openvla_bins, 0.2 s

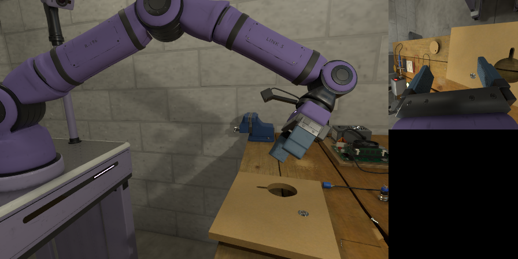R 192 47 476, -58 80 -12, 8 21 98, 94. Camera 351, -5 -97 -24

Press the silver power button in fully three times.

done
